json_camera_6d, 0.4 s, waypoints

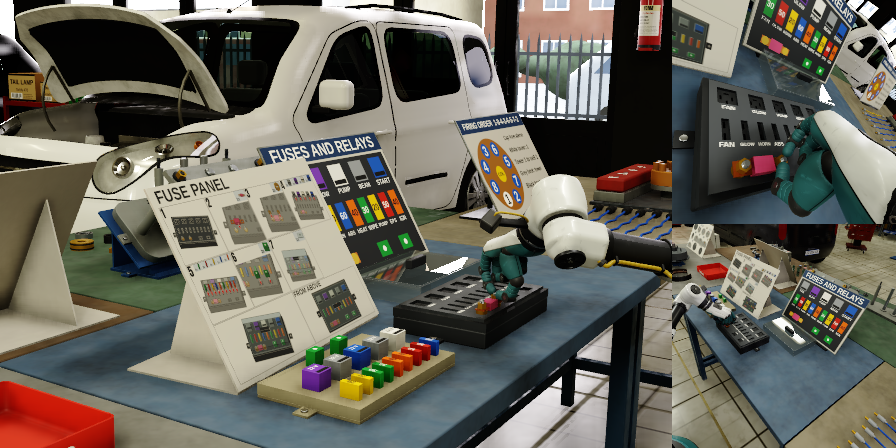R 260 122 1489, -7 94 32, -36 -33 87, 2, tips 18 35 106, 18 59 108, 7 45 62, -10 42 56, -22 41 51. Base. Camera 457, 1 -98 -19
{"arm": {"position": [0.260, 0.122, 1.489], "rotation": [-0.931, 0.056, -0.361, -0.359, -0.327, 0.874], "gripper": 0.002, "thumb": [0.018, 0.035, 0.106], "index": [0.018, 0.059, 0.108], "middle": [0.007, 0.045, 0.062], "ring": [-0.010, 0.042, 0.056], "little": [-0.022, 0.041, 0.051]}, "base": [0.000, 0.000, 0.000]}

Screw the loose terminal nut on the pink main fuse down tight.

{"arm": {"position": [0.260, 0.121, 1.489], "rotation": [-0.911, 0.069, -0.406, -0.406, -0.322, 0.855], "gripper": 0.000, "thumb": [0.018, 0.037, 0.105], "index": [0.019, 0.056, 0.106], "middle": [0.007, 0.044, 0.063], "ring": [-0.011, 0.042, 0.057], "little": [-0.021, 0.041, 0.051]}, "base": [0.000, 0.000, 0.000]}
